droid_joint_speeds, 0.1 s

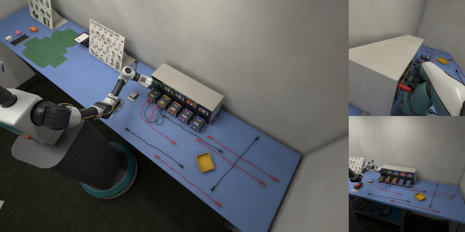R joints 33 2 61 -56 -83 112, 575 -402 129, 37 -36 -86, -25 -93 28, 13, tips 17 27 107, 17 67 108, 7 43 73, -10 39 63, -21 39 57. Torso joints 442. Base. Camera -202 -832 1207, 46 17 -87, 31 -95 -3

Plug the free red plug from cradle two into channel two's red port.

[0.01, 0.04, 0.28, 0.09, -0.40, 0.07, 0.87, 0.000, 0.000, 0.000, 0.000, 0.000, 0.000, 0.000, 0.000, 0.000, 0.000, 0.000, 0.000, 0.000, 0.000, 0.000, 0.000, 0.000, 0.000, 0.00]
